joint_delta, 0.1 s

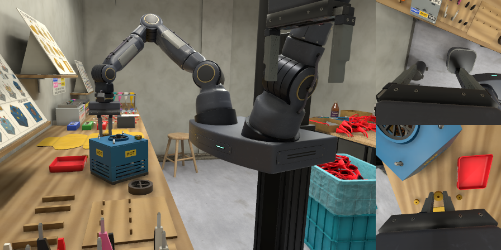R joints 43 38 35 105 -56 52 -51, 438 -324 117, 0 -1 -100, 97 -25 0, 22. L joints 4 -6 -25 102 -21 75 -24, 299 438 343, 0 0 -100, 0 -100 0, 110. Torso joints 582. Base. Camera 654 744 337, -46 -87 -17, -88 47 2

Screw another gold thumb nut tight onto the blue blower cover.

R489496528497510526424488 B500500500
